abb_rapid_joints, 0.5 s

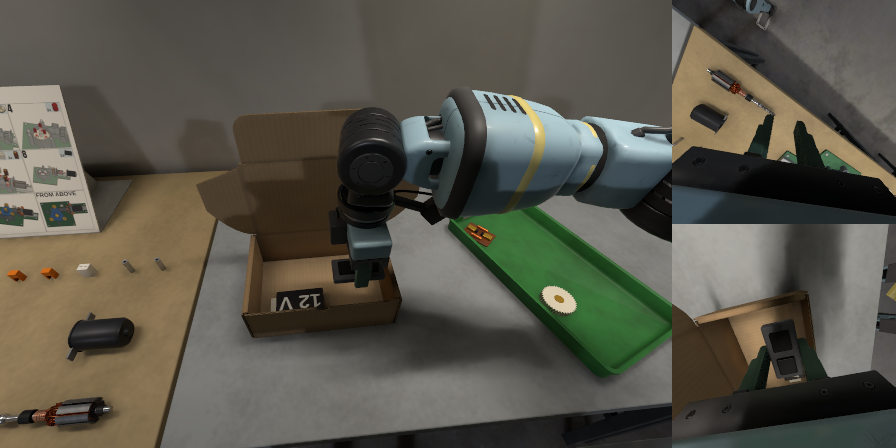R joints 114 25 -91 106 90 -89 -11, 449 -66 115, 1 0 -100, -100 -3 -1, 39. L joints 131 110 -91 135 96 -105 51, 252 473 170, 1 1 -100, -42 91 0, 30. Torso joints 436. Base. Head -5 46. Camera 178 -7 498, 69 -6 -72, -9 -100 0
T_ROB_R: MoveAbsJ [114.2,25.1,-90.7,105.8,90.4,-89.1,-10.8], vmax, fine, tool0;
T_ROB_R: g_MoveTo 39.0;
T_ROB_L: MoveAbsJ [131.2,110.4,-91.1,135.5,96.3,-105.1,50.6], vmax, fine, tool0;
T_ROB_L: g_MoveTo 29.5;
Set_torso [436.1];
Set_base [0.0,0.0,0.0];
Set_head [-5.0,46.1];

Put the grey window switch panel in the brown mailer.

T_ROB_R: MoveAbsJ [106.4,25.2,-97.0,104.3,81.1,-81.7,-11.5], vmax, fine, tool0;
T_ROB_R: g_MoveTo 0.1;
T_ROB_L: MoveAbsJ [131.2,110.4,-91.0,135.5,96.4,-105.1,50.6], vmax, fine, tool0;
